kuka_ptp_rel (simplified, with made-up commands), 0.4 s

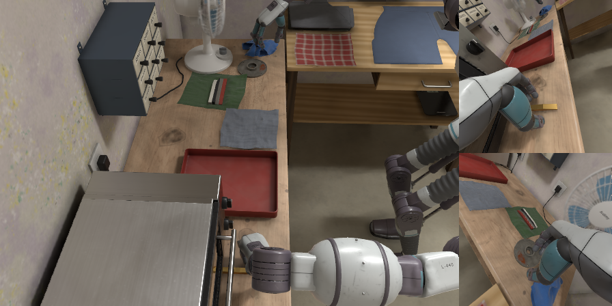R joints 85 79 -64 115 75 -51 11, 661 -380 934, 0 -1 -100, 89 45 0, 47, tips 21 24 153, 30 92 155, 6 92 155. L joints 55 62 -19 77 97 -81 -69, 684 571 848, 0 1 -100, -43 90 1, 49, tips 22 -23 153, 30 -93 154, 6 -93 155. Torso joints 436. Base. Camera 677 1075 1855, 8 -67 -74, -100 -7 -4

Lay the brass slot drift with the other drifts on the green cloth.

R: GRIP(46.8)
L: PTP_REL {A1 -0.26, A2 -0.19, A3 -0.02, A4 -0.21, A5 -0.11, A6 0.26, A7 -0.30}
L: GRIP(49.8)
